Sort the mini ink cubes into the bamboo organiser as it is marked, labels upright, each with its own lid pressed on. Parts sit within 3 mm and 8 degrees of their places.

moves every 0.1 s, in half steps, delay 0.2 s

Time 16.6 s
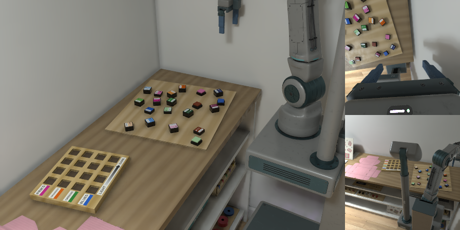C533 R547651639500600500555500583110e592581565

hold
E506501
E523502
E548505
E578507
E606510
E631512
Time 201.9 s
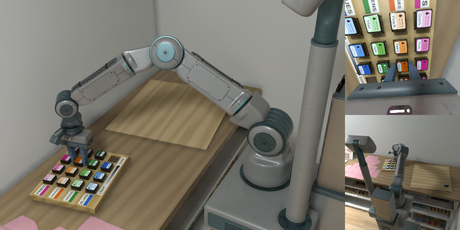C533 R406717512500600500405500532032e487622520

hold
hold
R500500500
hold
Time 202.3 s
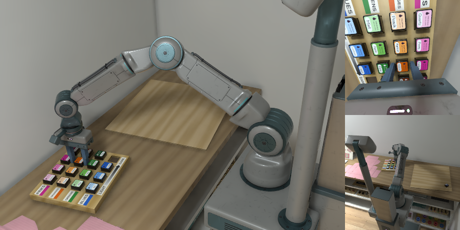C533 R406717512500600500405500532041e487623520

hold
R500488500
R500474500
R501462502
R505460502500502500500
R520462515500510500500
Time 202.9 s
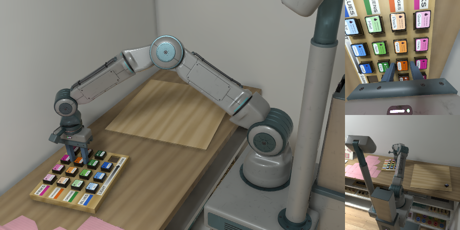C533 R406714512500600500405500532041e487622520

R535464531500520500500
R561476554500532500500
R581490572500544500505
R595498583500550500500
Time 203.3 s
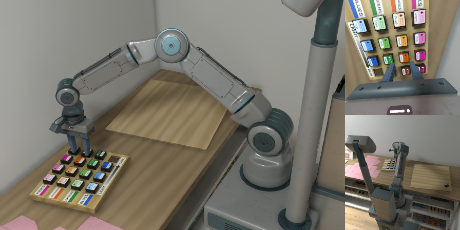C533 R410706515500600500408500538041e492616521

R598498586499554498500
R598498586499554498500
R596500587500554500500
R598500586500554500500
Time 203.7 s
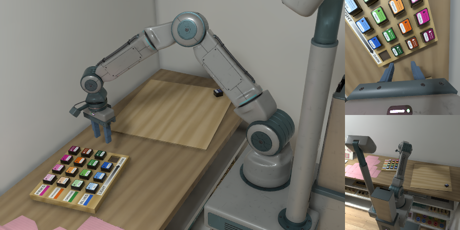C533 R428705531500600500426500567046e506605525

R598500586500552500500
R598500586499552498500
R598500586499554498500
R598498586500554500500
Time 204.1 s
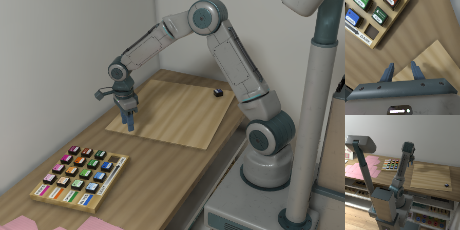C533 R446705546500600500453500588046e519598526

R598498586500554500500
R598500586500554500500
R598502586500552500500
R598500586500552500500
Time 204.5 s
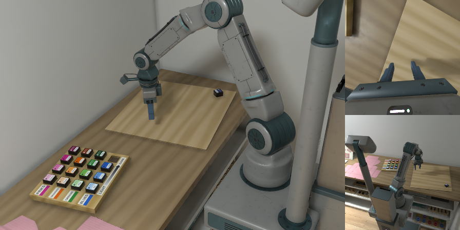C533 R466705564500600500489500599046e528594528

R598498586499554498500
R598500586499554498500
R598500586502552499500
R598500586502552499500
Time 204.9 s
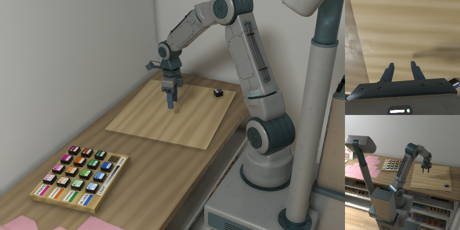C533 R489705584500600500532500595046e535593532

R598500586500554500500
R598506586500554500500e529520542
R598514586500554500500
R595522583502552499500
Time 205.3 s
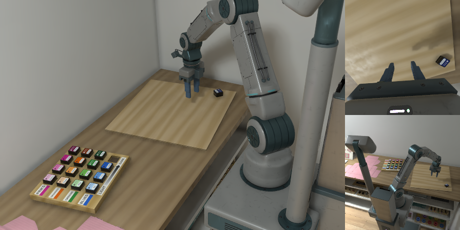C533 R509705602500600500566500575046e541596538

R588528577502548499500
R571528563500538500500
R551526543500528500500
R527518523502514499500
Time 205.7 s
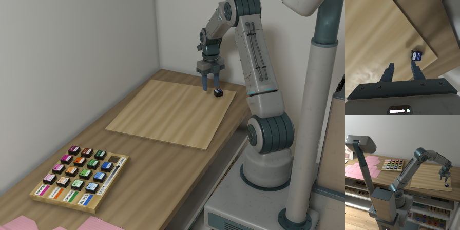C533 R528709620500600500589500546046e545602548

R508508509
R501502502
R500500500500500500500
R499500498
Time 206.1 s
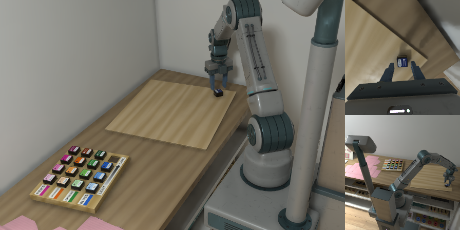C533 R535713626500600500594500535046e547606553

hold
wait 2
R500508500
R500518500
R500524500500502500500
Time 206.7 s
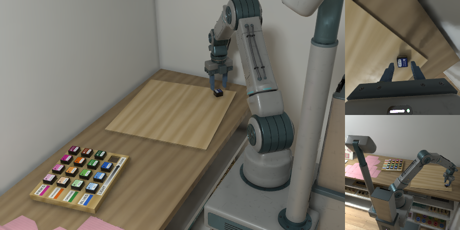C533 R535713626500600500594500535046e547606553

R501522502
R499516503
R498512501
hold
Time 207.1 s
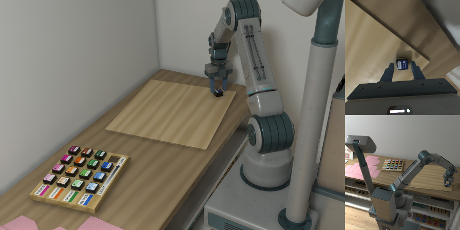C533 R535717626500600500594500534046e547608555

hold
hold
R502500499500500500474
hold
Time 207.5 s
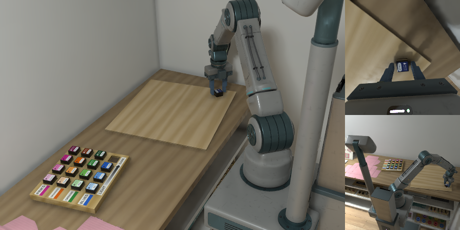C533 R535719626500600500594500534046e546608555

R500500500
hold
hold
hold
R500486500
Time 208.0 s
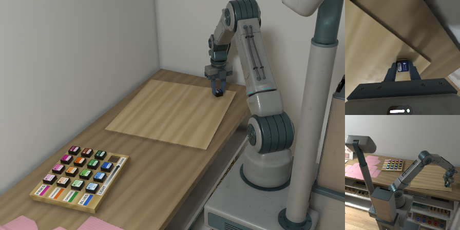C533 R535719626500600500594500534032e546608555

R500470500
R500456500
R497452497500498500500
R486452482500488500500
R470458465500478500500
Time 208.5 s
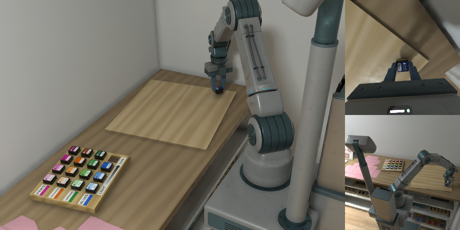C533 R535714626500600500594500534032e547606553

R449474442499464498500
R431488425499452498500
R420498415498446501500
R418498411498444501500
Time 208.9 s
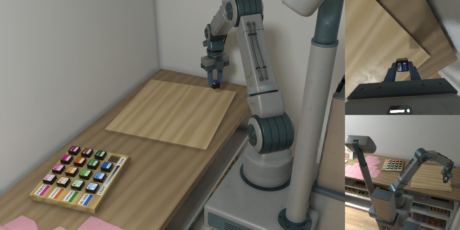C533 R529705619500600501588500547032e546600546

R417500409500442500500
R417500409500440500500
R417500409500442500500
R417500409498442501500
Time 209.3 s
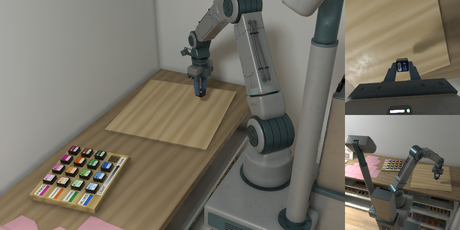C533 R513705601500600500562500578032e543594537

R415500410498442501500
R417500409500442500500
R417500409500442500500
R417500409500442500500
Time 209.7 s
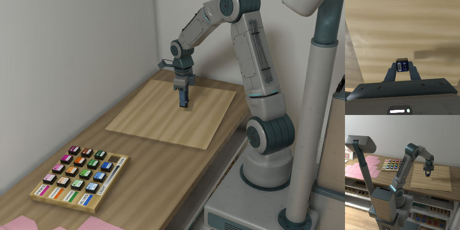C533 R495705582500600500524500597032e539591529

R417500409499442498500
R417500409500442500500e474504491
R417500409498442501500
R418500411498444501500
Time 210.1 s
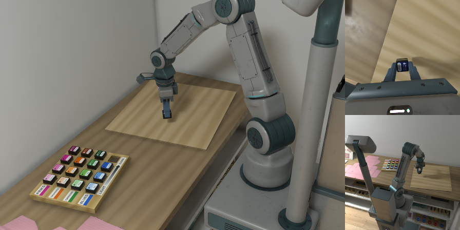C533 R479705564501600500483500598032e534590524

R415500410500444500500
R415500408500442500500
R416502408498442501500
R420508411498442501500
